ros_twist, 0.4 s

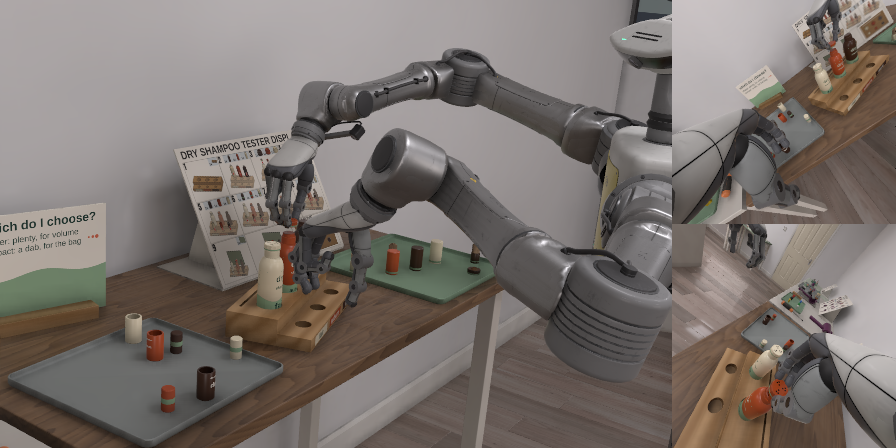R 680 -24 1033, 1 1 -100, 30 95 1, 21, tips 15 31 134, 26 69 135, 7 67 135, -11 46 60. L 497 352 1052, 0 0 -100, -94 34 0, 57, tips 13 -14 134, 26 -87 135, 7 -87 135, -11 -43 71. Base. Camera 213 1503 1497, 23 -93 -28, -96 -26 7

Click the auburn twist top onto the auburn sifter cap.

right_twist: {linear: {x: -0.002, y: -0.002, z: -0.041}, angular: {x: 0.00, y: 0.00, z: 0.00}}
right_gripper: {position: 0.006}
right_thumb: {thumb_x: 0.000, thumb_y: 0.000, thumb_z: 0.000}
right_index: {index_x: 0.000, index_y: 0.000, index_z: 0.000}
right_middle: {middle_x: 0.000, middle_y: 0.000, middle_z: 0.000}
right_ring: {ring_x: 0.000, ring_y: 0.000, ring_z: 0.000}
left_twist: {linear: {x: 0.000, y: 0.000, z: 0.000}, angular: {x: 0.00, y: 0.00, z: 0.00}}
left_gripper: {position: 0.057}
left_thumb: {thumb_x: 0.000, thumb_y: 0.000, thumb_z: 0.000}
left_index: {index_x: 0.000, index_y: 0.000, index_z: 0.000}
left_middle: {middle_x: 0.000, middle_y: 0.000, middle_z: 0.000}
left_ring: {ring_x: 0.000, ring_y: 0.000, ring_z: 0.000}
cmd_vel: {linear: {x: 0.000, y: 0.000}, angular: {z: 0.000}}
